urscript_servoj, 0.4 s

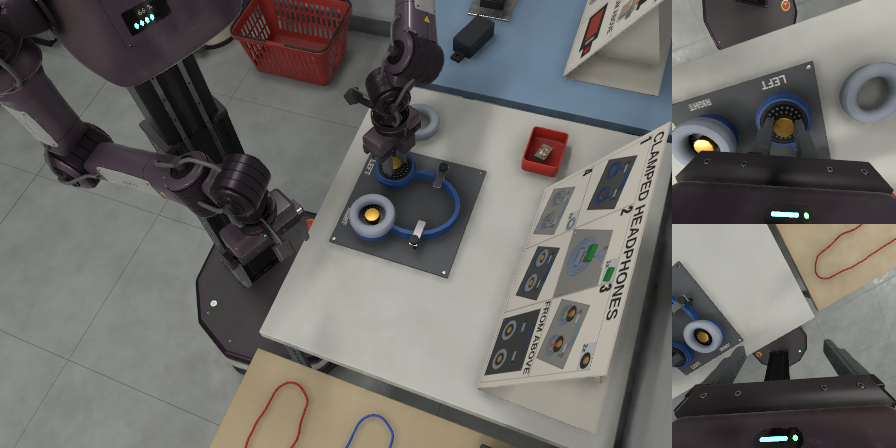R joints -8 0 -22 117 -10 -110 31, 368 -80 179, 0 0 -100, 0 -100 0, 110. L joints 16 58 -58 108 -62 -41 123, 295 245 42, 0 0 -100, -9 100 0, 28. Torso joints 944. Base. Camera 877 -220 1070, -46 24 -85, 64 75 -14
servoj([-0.1396, -0.0044, -0.3844, 2.0355, -0.1714, -1.9122, 0.5424]) # right
rq_move(0) # right
servoj([0.2758, 1.0060, -1.0044, 1.8816, -1.0761, -0.7174, 2.1480]) # left
rq_move(190) # left
set_torso([0.944])
set_base([0.000, 0.000, 0.0000])

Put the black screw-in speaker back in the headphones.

servoj([0.3754, 1.0304, -1.1326, 1.8881, -1.0420, -0.6847, 1.3012]) # left
rq_move(255) # left
set_base([0.000, 0.000, -0.0001])
